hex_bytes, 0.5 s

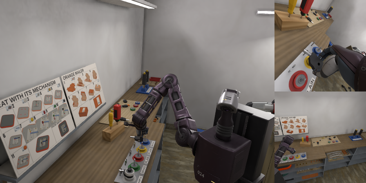R 46 683 1145, 0 100 0, 26 0 96, 33, tips 12 16 104, 20 61 105, 5 61 105, -8 36 47, -18 35 42. Base. Camera 817, 1 32 95, 100 -4 0

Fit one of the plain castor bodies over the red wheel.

8037FE801800800800C6C80080080080080080080080080080080080080080080099F96A7FF
